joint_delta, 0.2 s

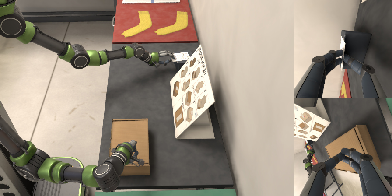R joints 23 15 99 81 -90 114, 597 -218 154, 29 60 -74, -32 -67 -67, 0, tips 0 -4 144, 12 4 146, -12 4 146. L joints 24 36 48 15 -42 -21, 831 504 75, 98 18 -10, -9 -2 -100, 0, tips 0 6 145, 12 -7 146, -12 -7 147. Torso joints 577. Base. Camera 634 -901 1151, 2 70 -71, 100 -4 -1

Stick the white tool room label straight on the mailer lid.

R500500500500500500501t500500500i500498500m500498499 L500499501500499500500t500480487i500518490m500519490 B500500500
